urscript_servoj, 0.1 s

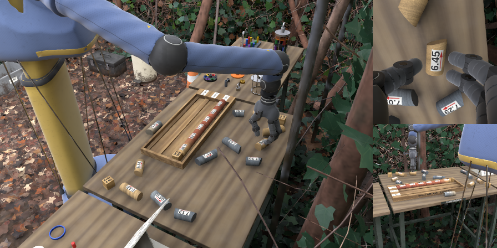R joints 69 35 -86 62 -75 -12 164, 899 -349 64, 0 0 -100, 66 -75 1, 37, tips 0 -31 177, 15 29 178, -15 29 178. Torso joints 866. Base. Camera 605 -1410 953, -3 79 -61, 100 1 -4
servoj([1.2088, 0.6041, -1.5007, 1.0834, -1.3021, -0.2062, 2.8674])
rq_move(193)
set_thumb([0.000, -0.031, 0.177])
set_index([0.015, 0.029, 0.178])
set_middle([-0.015, 0.029, 0.178])
set_torso([0.866])
set_base([0.000, 0.000, 0.0000])

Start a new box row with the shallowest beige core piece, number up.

servoj([1.1911, 0.5955, -1.5005, 1.0585, -1.2828, -0.2084, 2.8566])
rq_move(189)
set_index([0.015, 0.030, 0.178])
set_middle([-0.015, 0.031, 0.178])
set_base([0.000, 0.000, -0.0006])
